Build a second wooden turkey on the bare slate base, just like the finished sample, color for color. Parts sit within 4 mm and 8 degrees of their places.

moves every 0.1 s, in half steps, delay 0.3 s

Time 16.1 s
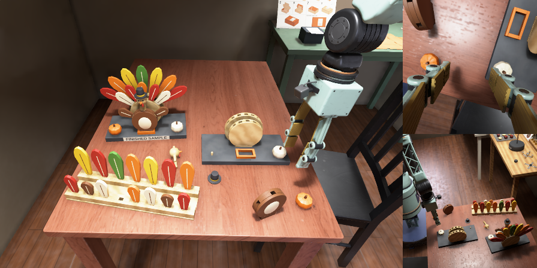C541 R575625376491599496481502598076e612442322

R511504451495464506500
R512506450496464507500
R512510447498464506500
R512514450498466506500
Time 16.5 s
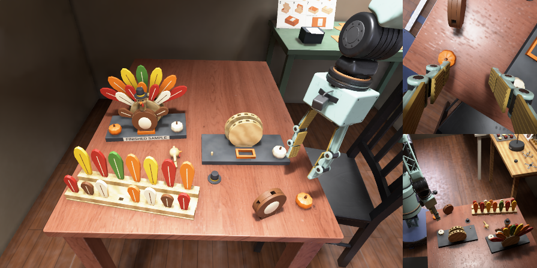C541 R577625366488599492454502589076e614440319

R510522455496470505500
R508526470496478505500
R505530483497488503500
R502524494497494500500
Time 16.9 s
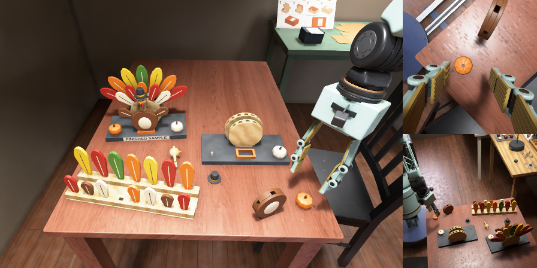C541 R579628355486598488434500575076e615439317

R501514498
R500502500
hold
hold
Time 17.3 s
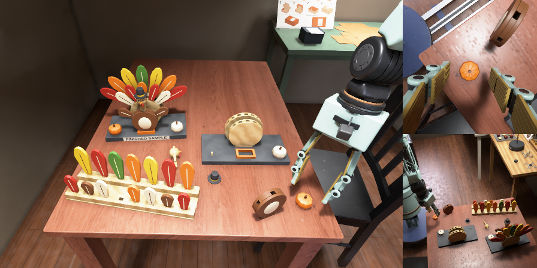C541 R580633352486598485427500568076e614442322

R499520502
R499540502
R499554502
R500548500
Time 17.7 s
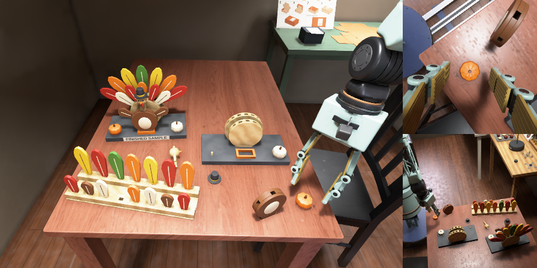C541 R580633352486598485427500569076e613442322

R500542500
R500532500
R500518500
hold
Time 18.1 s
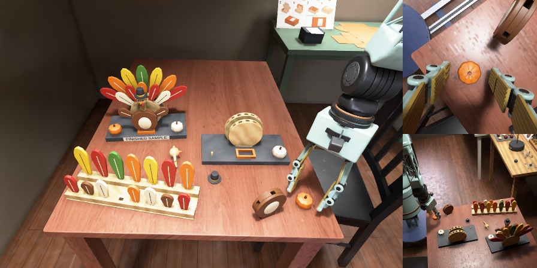C541 R580644352486598484427500568076e609448331

hold
R500498500502500501460
R500500500502500501460
R500500500500500500460
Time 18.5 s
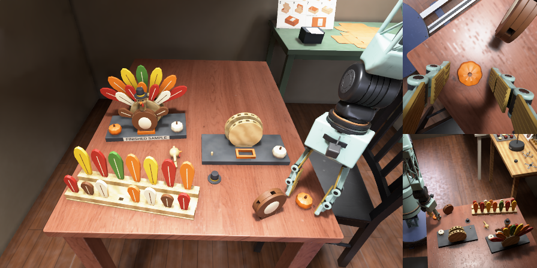C541 R580647352486598485427500569076e607451335

R500500500500500500462
hold
R500500500
hold
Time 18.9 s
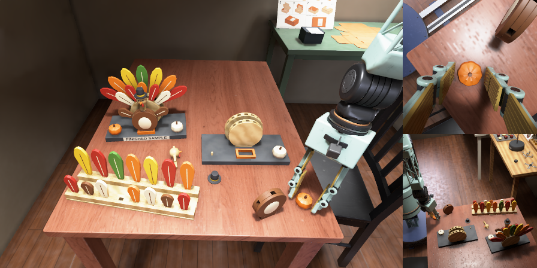C541 R580647352485598485427500569050e607451335

hold
R499496502
R493474505500502500500
R482450511
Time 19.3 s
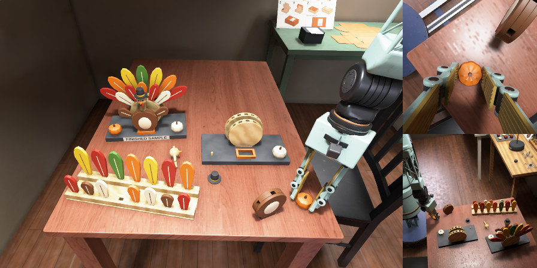C541 R580647352485598485427499569044e607451335

R455444527500506500500
R428458546498510499500
R410472557498512499500
R406478561499514502500
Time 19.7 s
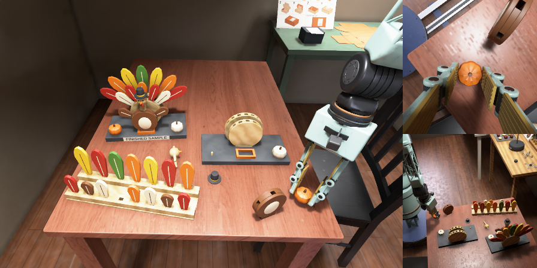C541 R577640354485598486428499570044e609448330

R406480561502516504500
R405482560502518504500
R405486560502518504500
R405490560502516504500
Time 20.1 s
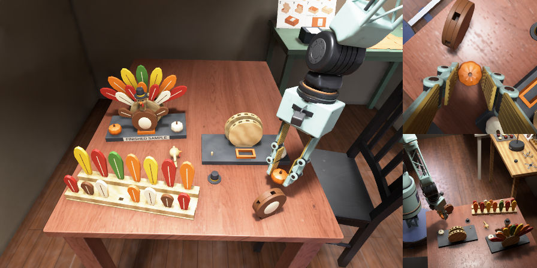C541 R560634365486598486435502576044e603448327

R405490560503516505500
R405494560503516505500
R408498560502516504500
R409502558502514504500
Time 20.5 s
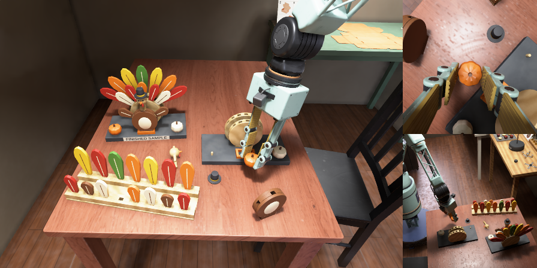C541 R541631378485598488444502583044e595452330

R418508551503512505500
R435514541503510505500
R458524527
R477526514
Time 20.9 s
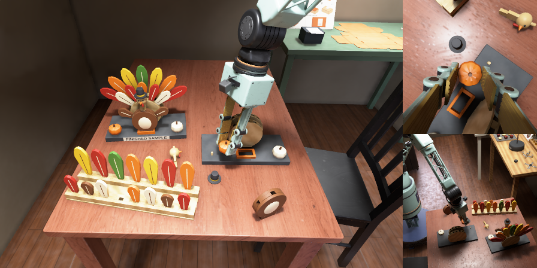C541 R522630390484598489453502588044e585460334

R492520503
hold
hold
R500500500500502500500
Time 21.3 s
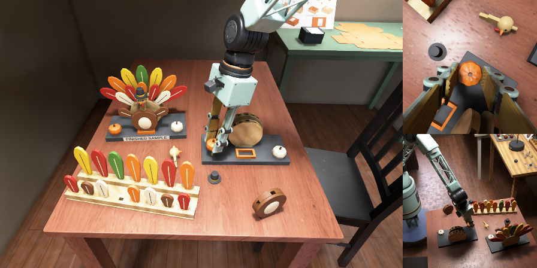C541 R514634395482598491456500590044e580466339

hold
hold
R500510503
R500520503
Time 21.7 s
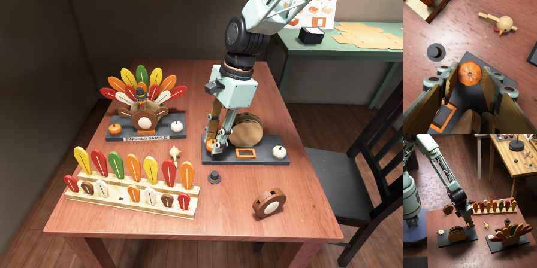C541 R514635395481598491457500590044e580466339

R499522502
R497516497
R497518497
R500524500
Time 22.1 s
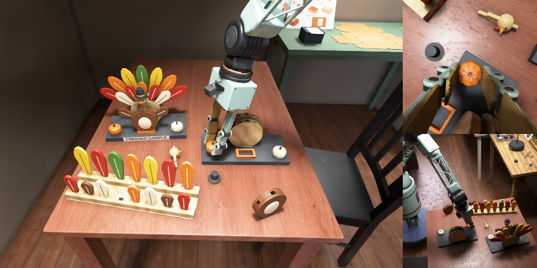C541 R514638395481598491457500590044e579467340

R502518501
hold
hold
hold
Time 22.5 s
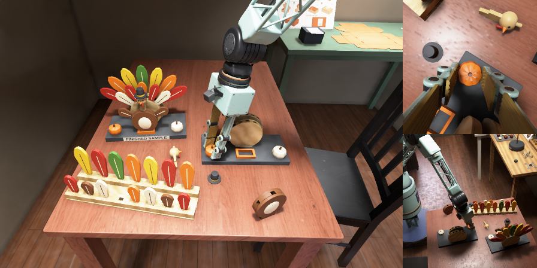C541 R514642395481598491457500590044e577469341

R497500500500500500520
hold
R500500500
hold
